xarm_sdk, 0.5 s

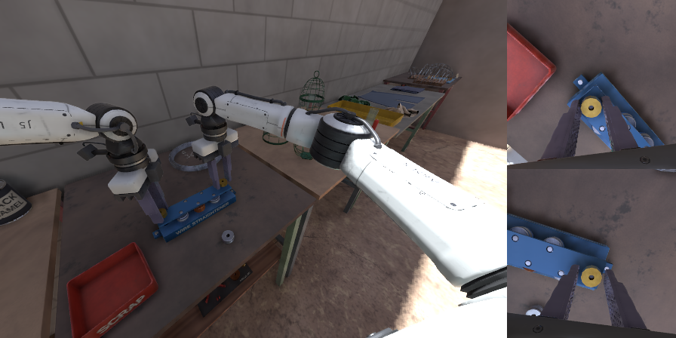R 587 -69 928, 0 0 -100, 51 -86 0, 40. L 515 117 928, 0 0 -100, 98 -21 0, 33. Base. Camera 151 -28 1307, 75 -26 -61, -33 -94 0
right.set_servo_cartesian([586.9, -69.3, 928.1, 179.9, -0.1, 30.5])
right.set_gripper_position(263)
left.set_servo_cartesian([515.4, 117.3, 927.6, -179.9, 0.2, 77.8])
left.set_gripper_position(221)
base.move(0.0, 0.0, 0.0)

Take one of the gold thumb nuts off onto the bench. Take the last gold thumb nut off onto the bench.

right.set_servo_cartesian([586.3, -69.3, 926.6, 179.9, -0.1, -3.5])
right.set_gripper_position(250)
left.set_servo_cartesian([515.4, 117.1, 927.8, -180.2, 0.1, 43.6])
left.set_gripper_position(250)
